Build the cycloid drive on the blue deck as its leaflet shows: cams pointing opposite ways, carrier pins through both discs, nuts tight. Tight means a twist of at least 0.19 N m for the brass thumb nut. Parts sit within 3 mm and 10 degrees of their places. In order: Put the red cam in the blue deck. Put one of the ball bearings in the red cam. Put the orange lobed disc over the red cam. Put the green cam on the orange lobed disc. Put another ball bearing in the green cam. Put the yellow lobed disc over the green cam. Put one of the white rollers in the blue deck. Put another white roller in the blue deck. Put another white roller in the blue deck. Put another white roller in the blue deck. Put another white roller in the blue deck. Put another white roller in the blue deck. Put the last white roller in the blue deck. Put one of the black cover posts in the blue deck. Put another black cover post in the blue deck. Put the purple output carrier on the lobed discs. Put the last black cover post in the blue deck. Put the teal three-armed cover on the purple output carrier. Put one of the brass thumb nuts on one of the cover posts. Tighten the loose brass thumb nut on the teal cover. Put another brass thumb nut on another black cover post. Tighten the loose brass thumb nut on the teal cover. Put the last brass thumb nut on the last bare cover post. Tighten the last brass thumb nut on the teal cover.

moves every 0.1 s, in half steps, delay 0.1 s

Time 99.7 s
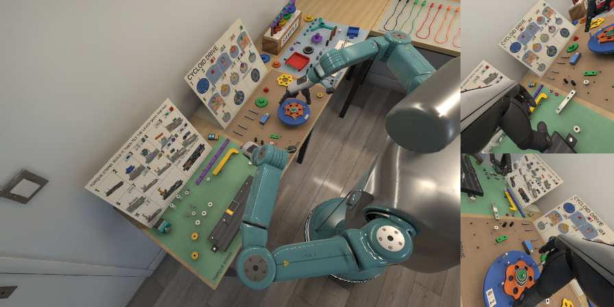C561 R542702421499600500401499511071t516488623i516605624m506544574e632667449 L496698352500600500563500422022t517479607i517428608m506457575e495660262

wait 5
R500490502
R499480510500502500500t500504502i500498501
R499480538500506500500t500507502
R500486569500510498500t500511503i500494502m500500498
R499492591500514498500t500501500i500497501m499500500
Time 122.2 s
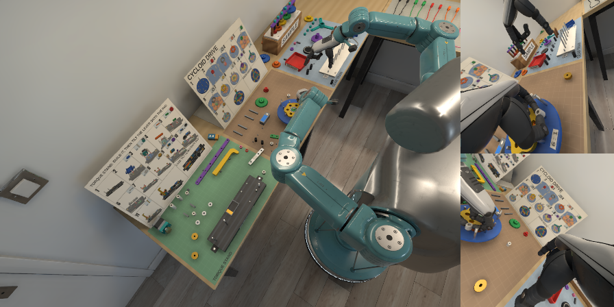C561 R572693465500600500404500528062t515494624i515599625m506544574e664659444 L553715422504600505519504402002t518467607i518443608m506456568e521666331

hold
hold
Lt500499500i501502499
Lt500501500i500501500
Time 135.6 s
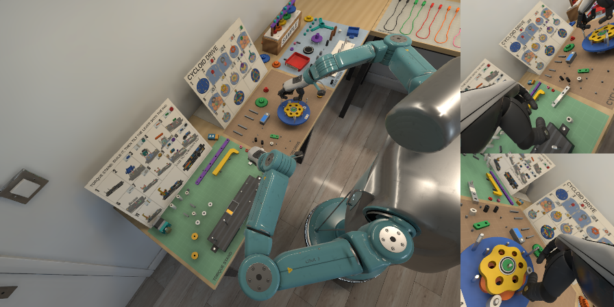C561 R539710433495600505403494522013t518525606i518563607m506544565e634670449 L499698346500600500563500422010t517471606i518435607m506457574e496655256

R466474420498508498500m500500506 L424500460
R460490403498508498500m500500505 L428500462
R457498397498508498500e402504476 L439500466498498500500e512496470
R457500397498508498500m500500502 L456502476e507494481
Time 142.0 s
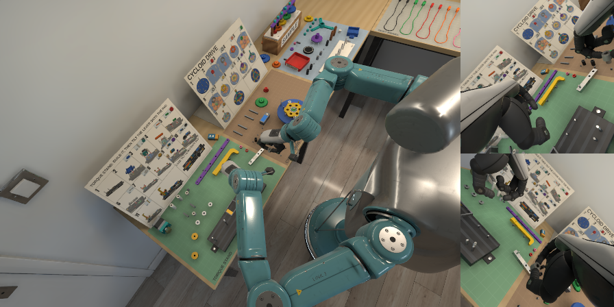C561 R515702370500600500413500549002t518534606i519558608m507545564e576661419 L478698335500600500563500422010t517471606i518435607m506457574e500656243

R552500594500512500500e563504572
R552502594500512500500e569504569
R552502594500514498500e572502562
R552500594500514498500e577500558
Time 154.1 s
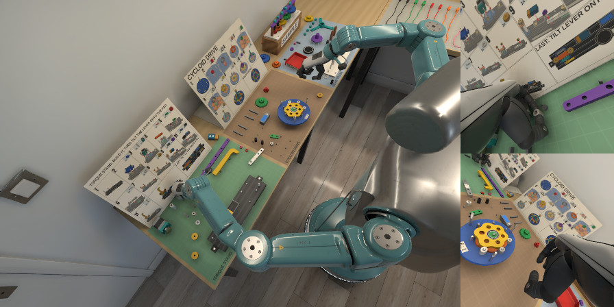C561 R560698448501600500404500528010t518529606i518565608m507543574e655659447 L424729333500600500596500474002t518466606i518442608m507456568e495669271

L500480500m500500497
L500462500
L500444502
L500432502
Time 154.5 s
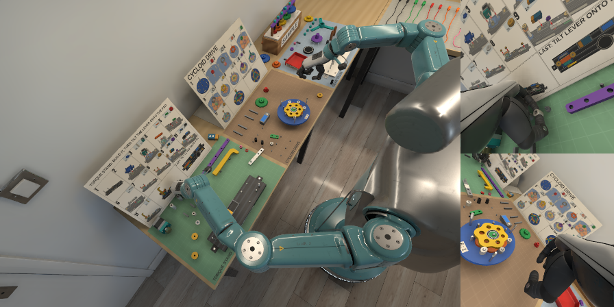C561 R560698448501600500404500528010t518529606i518565608m507543574e655659447 L424724333500600500596500474002t518466606i518442608m507456565e494666270

L502428502
L511428508500502500500
L525430521500506500500e499464496
L546442536500512498500
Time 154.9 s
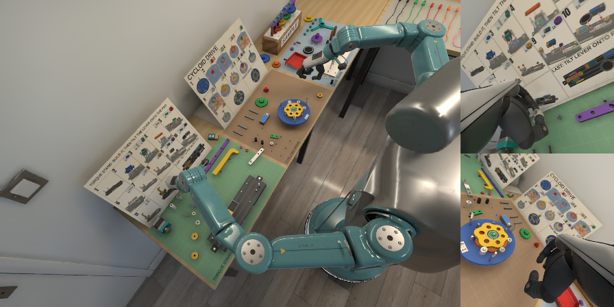C561 R560698448501600500404500528010t518529606i518565608m507543574e655659447 L426709334500600500596500473002t518466606i518442608m507456565e494659269

L566462551500514498500
L580484561500518500500
L584494565500520500500
L586498566500520498500e499494518
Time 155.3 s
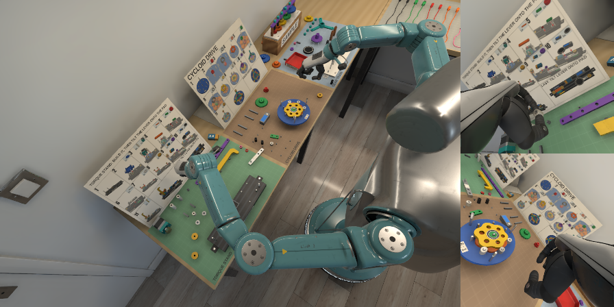C561 R560698448501600500404500528010t518529606i518565608m507543574e655659447 L440702345500600500592500462002t518466606i518442608m507456565e494657269

L586500566500518498500
L586500566500518500500
L586502566500520500500
L587500568500520498500
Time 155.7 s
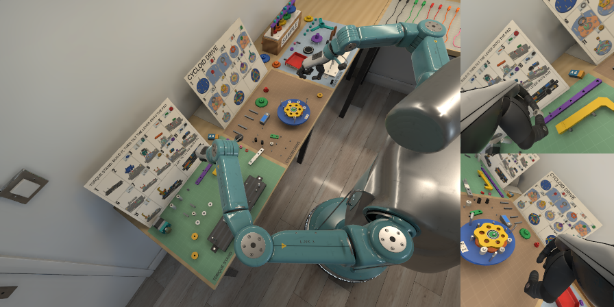C561 R560698448501600500404501528010t518529606i518565608m507543574e655659447 L458701359499600500586500450002t518466606i518442608m507456565e494657275

L585500569500520498500e503494546
L584500567500520500500e505492546
L586500566500520500500e506496554
L586500566500518498500e508500555
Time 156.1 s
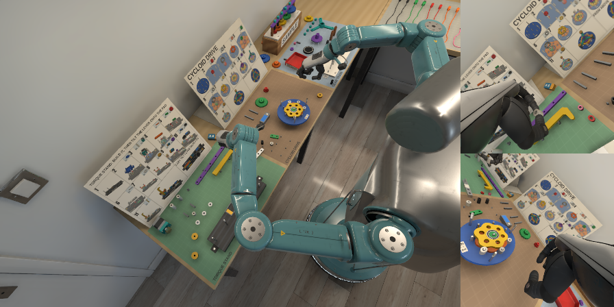C561 R560698448501600500404500528010t518529606i518565608m507543574e655659447 L477701373500600500578500437002t518466606i518442608m507456565e495656286

L586500566500520498500e513500559
L586498566502520500500e515498561
L586500566502520500500e519498564
L586502566500520500500
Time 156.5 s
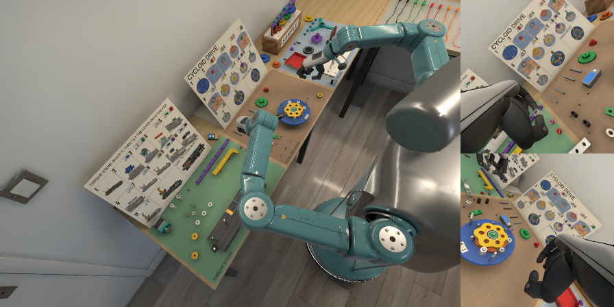C561 R561698448501600500404500528010t518529606i518565608m507543574e655659447 L495702387500600500568500427002t518466606i518442608m507456565e498656299

L586500566500520500500
L586500566500518500500
L586500566502518500500
L584502567502520500500e540498565
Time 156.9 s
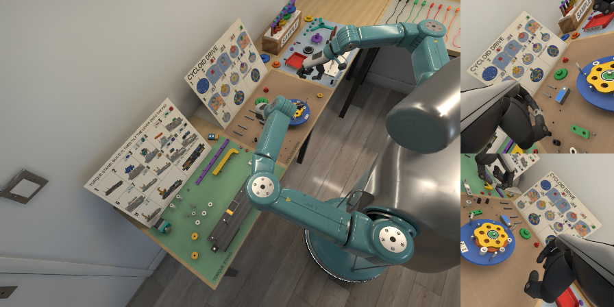C561 R560698448501600500404500528010t518529606i518565608m507543574e655659447 L513702401500600499558500418002t518466606i518442608m507456565e505656313

L582506563500520500500e543496562
L570516555500516500500
L552536541502512500500
L532544524
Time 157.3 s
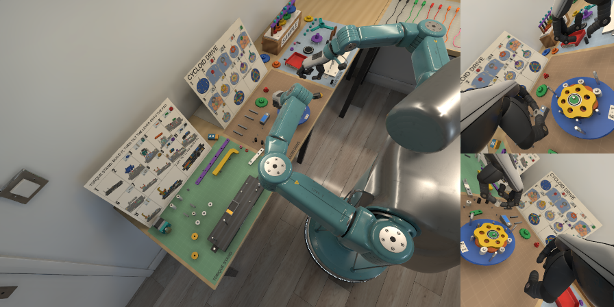C561 R560698448501600500404500528010t518529606i518565608m507543574e655659447 L530704413500600499547499412002t518466606i518442608m507456565e513658324

L513538508
L502524502
L498512500
hold
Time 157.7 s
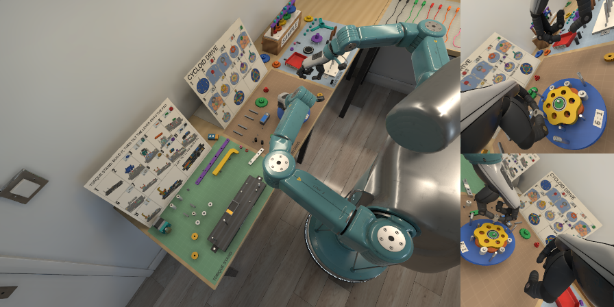C561 R560698448501600500404500528010t518529606i518565608m507543574e655659447 L532711415500600500545500411002t518466606i518442608m507456565e514661326

hold
Lt499498500i501505498m500499499
hold
hold
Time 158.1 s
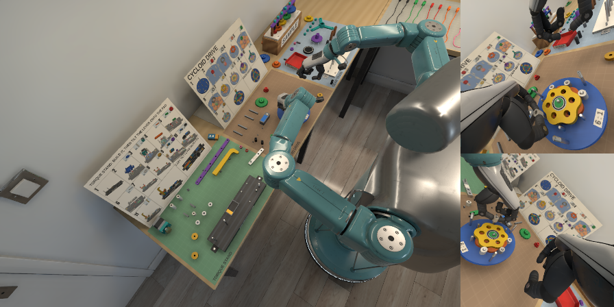C561 R560698448501600500404500528010t518529606i518565608m507543574e655659447 L532711415500600500545500411002t518467606i518442608m507456564e514661325

hold
hold
hold
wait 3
L500502500498502502500
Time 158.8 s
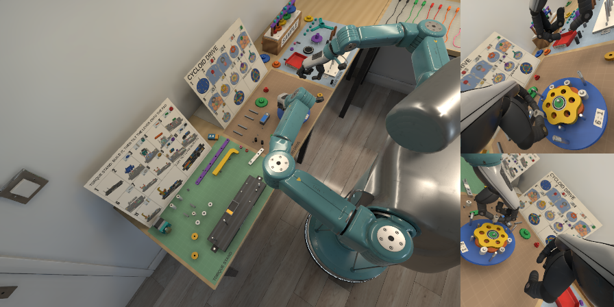C561 R560698448501600500404500528010t518529606i518565608m507543574e655659447 L532711415500600500545500411003t517467607i519443608m507455564e514661325

L500506500499504506500
L500508500501504506500
L500506500
L500506500
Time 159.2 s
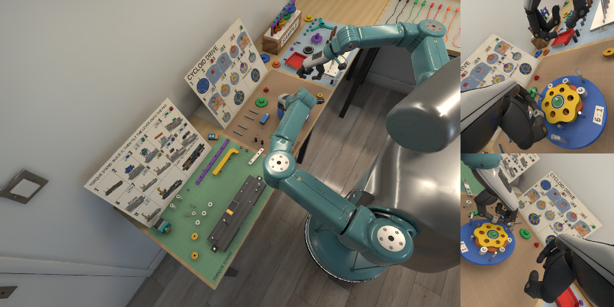C561 R560698448501600500404500528010t518529606i518565608m507543574e655659447 L532712415497600500543502410003t517467607i519443608m507455564e514662326

hold
L500504500
hold
L500504500498500502500
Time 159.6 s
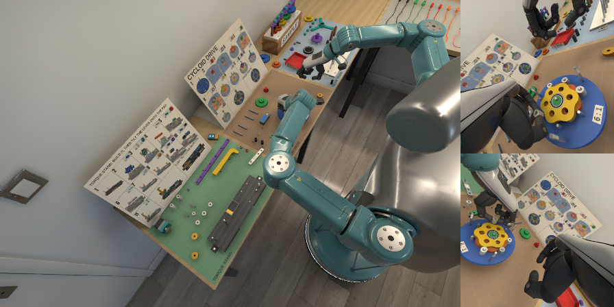C561 R560698448501600500404500528010t518529606i518565608m507543574e655659447 L532713415497600500543502410003t517467607i519443608m507455564e514662326

L500506500495500509500
L500508500495500509500
L500508500
L500506500
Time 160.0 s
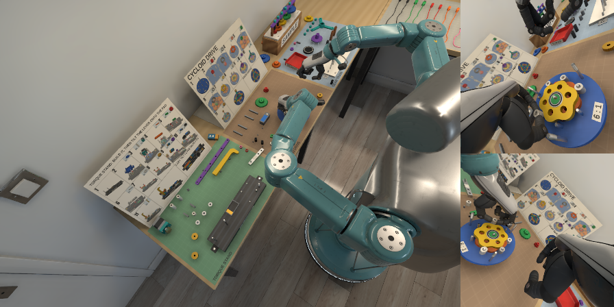C561 R560698448501600500404500528010t518529606i518565608m507543574e655659447 L532715415493600498543501410003t517467607i519443608m507455564e516662327

hold
hold
hold
Lt500498499i500502499
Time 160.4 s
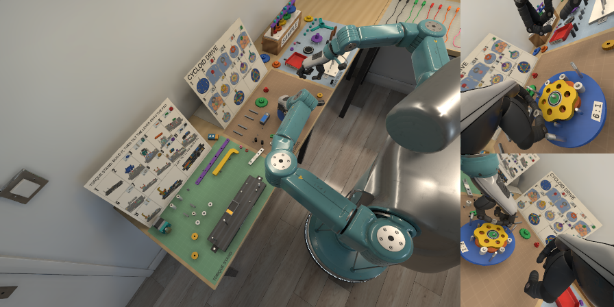C561 R560698448501600500404500528010t518529606i518565608m507543574e655659447 L532715415493600498543501410003t517467607i519443608m507455564e516662327

Lt500500499i500501500
Lt500501500i500499500
Lt500502500i500498500
Lt500503501i500498500
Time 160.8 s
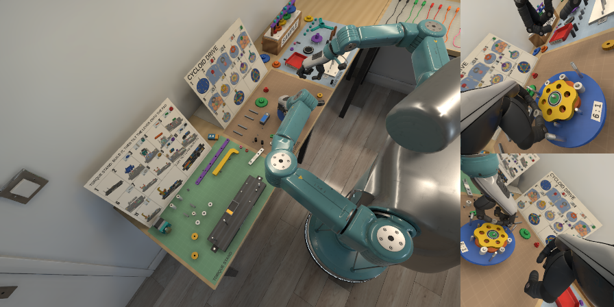C561 R560698448501600500404500528010t518529606i518565608m507543574e655659447 L532715415493600498543501410005t517468607i518441608m507455564e516662327

Lt500504501i500497499
Lt500504500i499495500m500501504
Lt500501499i499496500m500500506
Lt500499499m500500506
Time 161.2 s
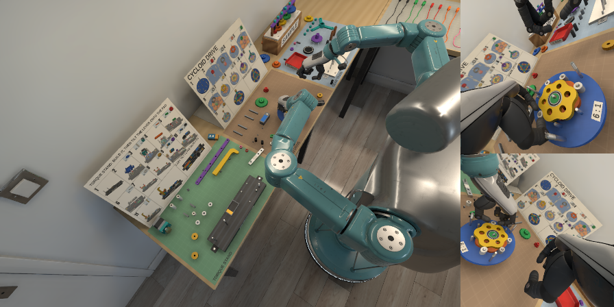C561 R560698448501600500404500528010t518529606i518565608m507543574e655659447 L532715415493600498543501410011t517472607i518436608m507456567e516662327

Lm500500506
hold
Lm500500503
hold
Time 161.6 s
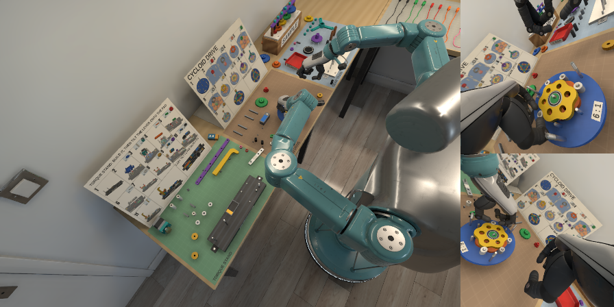C561 R560698448501600500404500528010t518529606i518565608m507543574e655659447 L532715415493600498543501410010t517471607i517436608m507456574e516662327

hold
Rt500497500i500503499 L502488500
L500472498
Ri500502500 L495454491e491468493
L485444480
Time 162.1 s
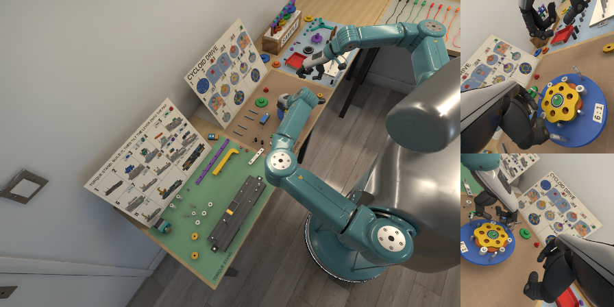C561 R560698448501600500404500528014t518526606i518567607m507543574e655659447 L531710415493600498543501410010t517471607i517436608m507456574e515659326

L469452454500496500500
L454468430500494498500
R493500491500504500500 L441482415500492498500
R485502480500508500500 L439490410502492498500e447492411
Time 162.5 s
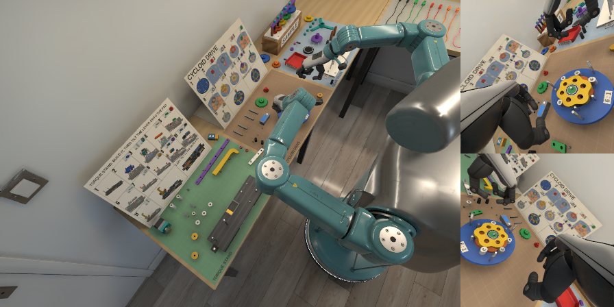C561 R560698448500600500404500529014t518526606i518567608m507543574e655659447 L523702402493600498546502411010t517471607i517436608m507456574e505655314

R472504460500512500500 L438494406502492498500
R461504441500518500500 L438494404499492496500
R449506427500524500500 L436496406499492496500
R444506421500526500500e402502508 L436496406499492496500e475498398
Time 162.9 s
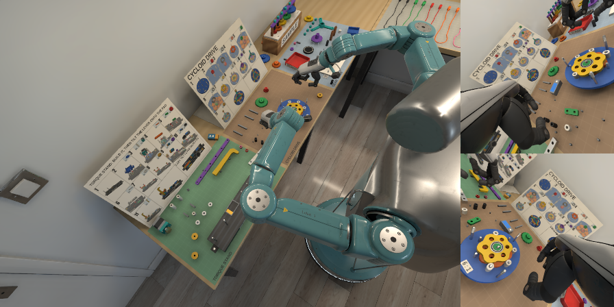C561 R552699436500600500409500541014t518526606i518567608m507543574e644661449 L510701382495600499551502414010t517471607i517436608m507456574e496655293

R441506415500528500500e389500500 L438496406500492498500e481496398
R441506415502528502500e381502491 L438494406500492498500e491498396
R441508415500528502500e376506479 L438494408499492496500e499500397
R441508415500528500500e374504468 L438494408499492496500e506500398
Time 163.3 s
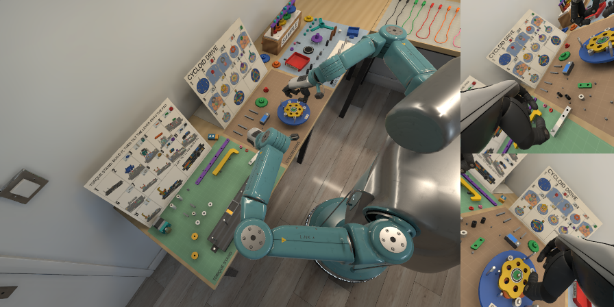C561 R540700419500600500419500558014t518526606i518567608m507543574e619661448 L497699362497600500556501417010t517471607i517436608m507456574e494655271

R441506415500528500500 L438494408500492498500e512502401
R441506415500528500500 L438494408500492498500e519502404
R443508415500526500500e390492437 L443496413500492498500e522502414
R446514419500526500500e401470431 L450496422500494498500e524502428
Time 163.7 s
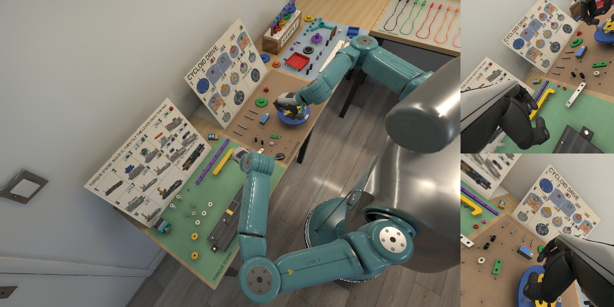C561 R527702401500600500432500574014t518526606i518567608m507543574e594661437 L484698343499600500561501421010t517471607i517436608m507456574e497655251

R454526432500522502500e422472434 L463496443500496498500e519500449
R462540447500518502500e441498444 L477498465500496498500
R477554469500510500500e465522465 L488500486
R490562487500504500500e486532484
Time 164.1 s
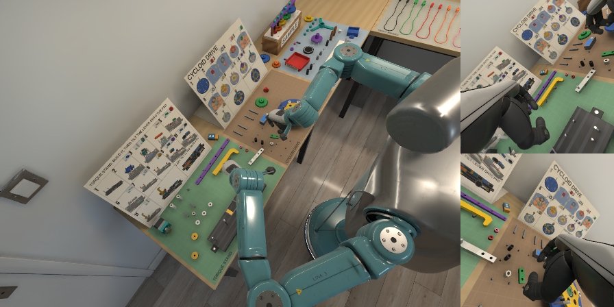C561 R519710390500600501443500582014t518526606i518567608m507543574e581659425 L478698335500600500563500422010t517471607i517436608m507456574e500655243

R497552496
R502532500
R502516500
hold
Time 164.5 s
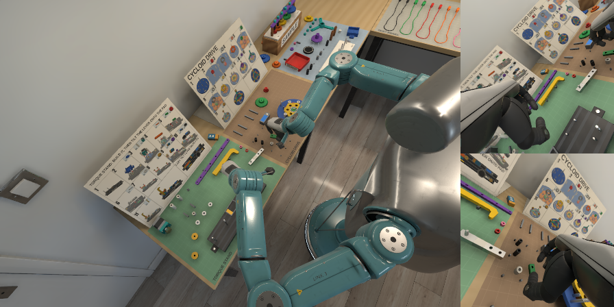C561 R519718389500600501443499582014t518526606i518567608m507543574e580664425 L478698335500600500563500422010t517471607i517436608m507456574e500655243

hold
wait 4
R496508499
R493518495
R489530492498500500500
